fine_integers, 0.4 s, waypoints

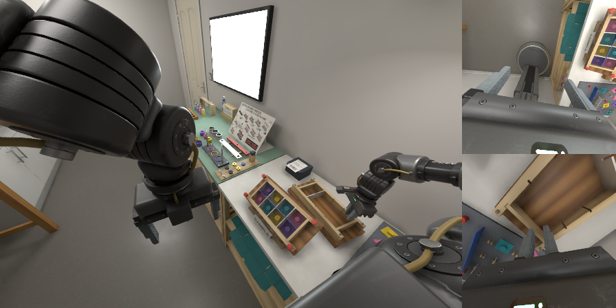R 264 -660 967, 0 0 -100, 85 -53 0, 18. L 316 -19 1284, 0 0 -100, 0 -100 0, 110. Base. Camera 130 -36 1586, 73 -32 -60, -40 -91 0
26419,-65981,96731,-27479,-15202,74,1824,31633,-1950,128447,-31412,3,26,11000,0,0,0

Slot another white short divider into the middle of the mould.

9118,-66440,96212,-30388,-7989,16,1824,31580,-1947,128463,-31411,5,4,11000,-11,-1,-3
